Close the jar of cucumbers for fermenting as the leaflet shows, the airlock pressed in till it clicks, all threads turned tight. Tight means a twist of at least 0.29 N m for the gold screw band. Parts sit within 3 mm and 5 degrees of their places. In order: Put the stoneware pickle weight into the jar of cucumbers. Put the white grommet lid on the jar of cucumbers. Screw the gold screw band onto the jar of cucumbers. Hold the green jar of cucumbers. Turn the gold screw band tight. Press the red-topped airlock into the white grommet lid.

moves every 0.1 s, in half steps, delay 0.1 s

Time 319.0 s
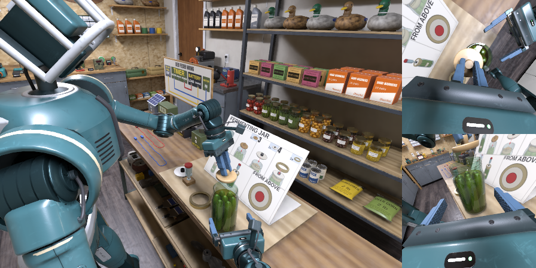C526 R528638378484517597599500516110e471625288 L526615399528593478438500421019e469599463

L497514471
L497522485
L498526494
L499528498
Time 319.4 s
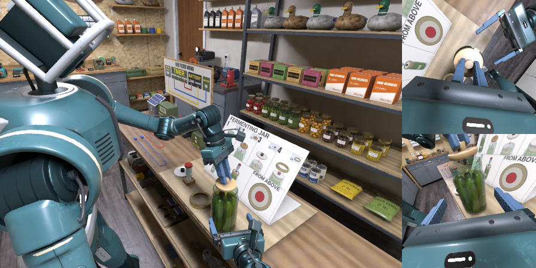C526 R528638378484517597599500516110e471625288 L525618394528593478438500421019e469601460

L500532500
L501532502
L499530503
L498526501
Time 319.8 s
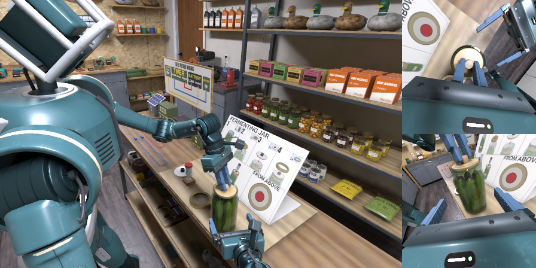C526 R528638378484517597599500516110e471625288 L525625394528593478438500421019e467604461

L500520500
L500514500
hold
hold
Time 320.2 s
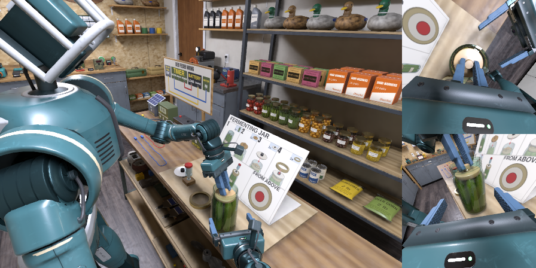C526 R528638378484517597599500516110e471624288 L525628394529593477438500421019e466605461

L500500500
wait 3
L500500500500500500513
hold
hold
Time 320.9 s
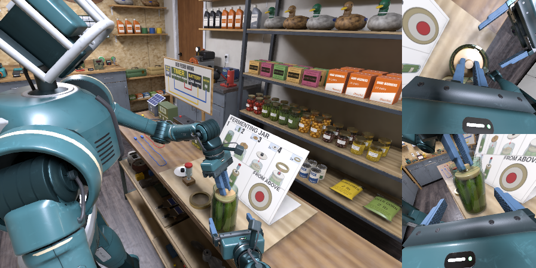C526 R528638378484517597599500516110e471625288 L525628394528593477438500421026e466605461

hold
L500490500500498500500
L498468501500494500500
L491450508501490502500
